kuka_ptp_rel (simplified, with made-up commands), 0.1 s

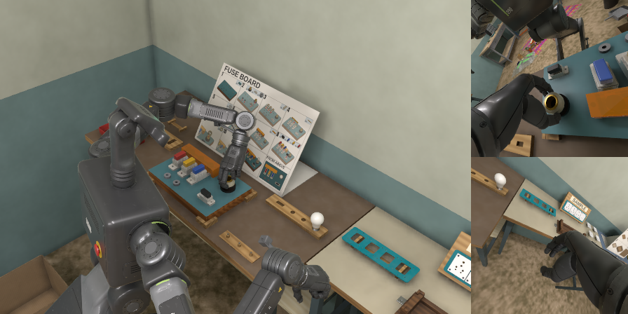R joints 122 103 -97 129 81 -75 27, 362 -417 171, 0 0 -100, 100 0 0, 28, tips 15 25 125, 24 68 125, 7 68 125, -10 41 66, -21 39 59. L joints 99 40 -98 83 128 -92 -103, 447 181 80, 1 0 -100, 82 58 0, 46, tips 17 -16 124, 24 -77 125, 7 -77 125, -10 -43 55, -22 -42 50. Torso joints 223. Base. Camera -204 -1044 1272, 38 69 -62, 88 -48 1

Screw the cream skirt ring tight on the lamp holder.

R: PTP_REL {A1 0.11, A2 0.04, A3 0.15, A4 -0.04, A5 0.16, A6 -0.14, A7 -0.10}
R: GRIP(28.2)
L: PTP_REL {A1 1.79, A2 3.98, A3 -1.99, A4 4.72, A5 -0.23, A6 8.23, A7 9.56}
L: GRIP(55.2)
L: SET_thumb({thumb_x -1.2, thumb_y 2.9, thumb_z 0.0})
L: SET_index({index_x -0.9, index_y -4.5, index_z 0.0})
L: SET_middle({middle_x 0.0, middle_y -2.2, middle_z -0.2})
L: SET_ring({ring_x 0.1, ring_y 1.2, ring_z 2.1})
L: SET_little({little_x -0.4, little_y 1.0, little_z 1.1})
SET_torso({t1 -0.9})
